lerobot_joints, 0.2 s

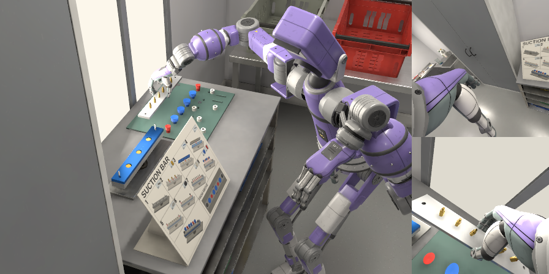R joints 111 102 -89 103 58 -61 62, 402 -598 927, 0 0 -100, 64 -77 0, 46, tips 15 16 124, 24 78 125, 7 78 125, -10 43 56. L joints 114 69 -26 102 80 -115 23, 434 388 1221, 0 0 -100, -100 0 0, 96, tips 15 12 123, 21 -106 124, 4 -106 125, -13 -107 122. Torso joints 394. Base. Camera 1072 984 2033, -38 -69 -62, -87 49 0
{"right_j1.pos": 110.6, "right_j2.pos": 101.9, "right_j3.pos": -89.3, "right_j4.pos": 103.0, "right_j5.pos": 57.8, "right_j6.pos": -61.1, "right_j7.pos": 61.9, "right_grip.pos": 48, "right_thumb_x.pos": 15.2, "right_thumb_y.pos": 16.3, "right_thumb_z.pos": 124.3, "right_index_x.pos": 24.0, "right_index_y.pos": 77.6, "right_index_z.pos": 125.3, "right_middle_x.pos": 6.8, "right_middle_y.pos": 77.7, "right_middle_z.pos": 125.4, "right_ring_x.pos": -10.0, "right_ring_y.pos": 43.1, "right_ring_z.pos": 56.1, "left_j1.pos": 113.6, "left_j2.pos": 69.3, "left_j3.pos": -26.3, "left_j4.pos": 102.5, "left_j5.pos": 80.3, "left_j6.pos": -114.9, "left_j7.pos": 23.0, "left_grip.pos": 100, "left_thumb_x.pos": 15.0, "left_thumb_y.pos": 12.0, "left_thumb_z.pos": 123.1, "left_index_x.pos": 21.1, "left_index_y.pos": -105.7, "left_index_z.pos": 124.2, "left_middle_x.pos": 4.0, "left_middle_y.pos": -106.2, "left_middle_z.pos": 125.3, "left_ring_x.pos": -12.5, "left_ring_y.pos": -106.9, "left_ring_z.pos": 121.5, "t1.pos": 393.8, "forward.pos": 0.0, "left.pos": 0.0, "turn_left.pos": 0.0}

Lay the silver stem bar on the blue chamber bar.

{"right_j1.pos": 110.0, "right_j2.pos": 95.1, "right_j3.pos": -87.4, "right_j4.pos": 105.0, "right_j5.pos": 54.8, "right_j6.pos": -67.0, "right_j7.pos": 69.1, "right_grip.pos": 33, "right_thumb_x.pos": 17.0, "right_thumb_y.pos": 41.4, "right_thumb_z.pos": 118.3, "right_index_x.pos": 22.7, "right_index_y.pos": 64.6, "right_index_z.pos": 123.2, "right_middle_x.pos": 5.9, "right_middle_y.pos": 64.9, "right_middle_z.pos": 122.1, "right_ring_x.pos": -10.0, "right_ring_y.pos": 42.2, "right_ring_z.pos": 56.6, "left_j1.pos": 113.5, "left_j2.pos": 69.4, "left_j3.pos": -26.3, "left_j4.pos": 102.5, "left_j5.pos": 80.4, "left_j6.pos": -114.8, "left_j7.pos": 23.0, "left_grip.pos": 100, "left_thumb_x.pos": 15.0, "left_thumb_y.pos": 12.0, "left_thumb_z.pos": 123.1, "left_index_x.pos": 21.1, "left_index_y.pos": -105.7, "left_index_z.pos": 124.2, "left_middle_x.pos": 4.0, "left_middle_y.pos": -106.2, "left_middle_z.pos": 125.3, "left_ring_x.pos": -12.5, "left_ring_y.pos": -106.9, "left_ring_z.pos": 121.5, "t1.pos": 393.9, "forward.pos": 0.0, "left.pos": 0.0, "turn_left.pos": 0.0}
